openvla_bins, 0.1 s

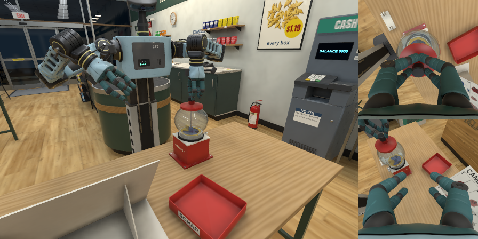R -178 -97 587, 74 61 29, 5 38 -92, 46, tips 19 -31 131, 19 31 131, -19 31 131, -19 -31 131. L 74 -104 776, 1 92 38, 18 38 -91, 0, tips 19 6 127, 19 -4 126, -19 -19 131, -19 20 131. Base. Camera 519, -1 -92 -38

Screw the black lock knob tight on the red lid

128 128 128 128 128 128 105 128 128 128 128 128 128 128 128 128 128 128 128 128 128 127 128 141 133 0 128 128 128 128 128 128 128 128 128 128 128 128 128 128 128
